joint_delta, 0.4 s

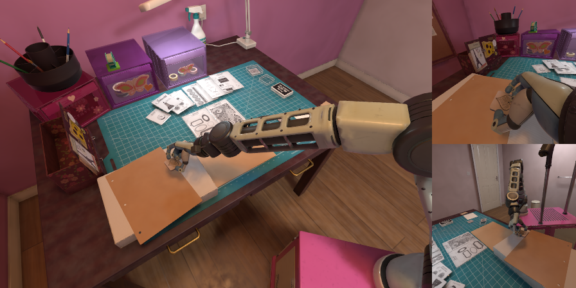R joints -68 34 9 90 75 12 -30, 395 737 865, -55 44 -71, 63 78 0, 25, tips 13 14 90, 13 66 92, 5 37 55, -8 35 49, -18 34 45. Camera 50 507 1454, 61 14 -78, 23 -97 0

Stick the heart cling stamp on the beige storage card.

R476508485485481497532485t500504499i500497499m500500500r500500499l500500500
